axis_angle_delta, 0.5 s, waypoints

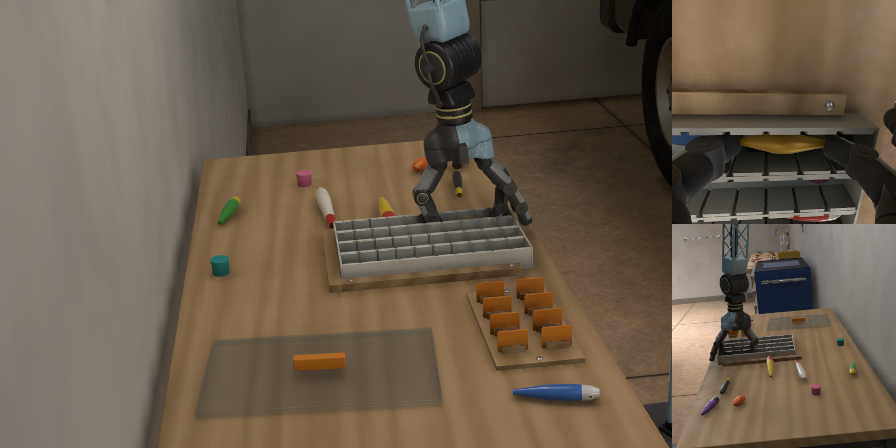R 422 -193 32, -8 3 -100, -91 40 8, 73, tips 0 -50 176, 30 94 176, 0 46 178, -30 95 176. Camera 1320 1208 723, -39 -84 -38, -89 45 -7

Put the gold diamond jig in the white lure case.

position: -0.2 0.1 2.7; gripper: 5.7; thumb: 0.0 2.1 -0.3; index: 0.0 0.2 -0.1; middle: 0.0 -3.2 -0.8; ring: 0.0 0.1 0.0
